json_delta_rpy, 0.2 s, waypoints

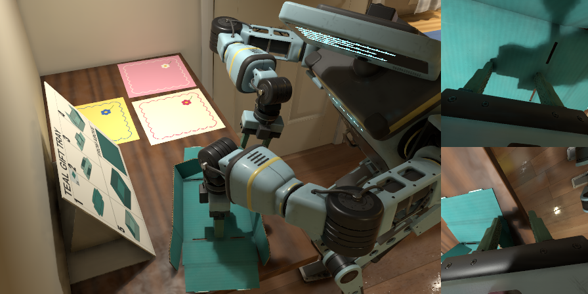R 394 -100 34, 21 -5 -98, -95 22 -21, 50. L 560 103 15, 0 0 -100, 23 97 0, 76. Base. Camera 768 738 823, -24 -72 -65, -95 30 2

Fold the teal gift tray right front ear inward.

{"right": {"position": {"x": 11.0, "y": 1.0, "z": -3.0}, "grip": 0.56}, "left": {"position": {"x": 0.0, "y": -0.1, "z": -10.9}, "rotation": {"roll": 0.4, "pitch": 0.3, "yaw": 0.0}}, "base": {"forward": -0.1, "left": 0.0, "turn_left": 0.0}}
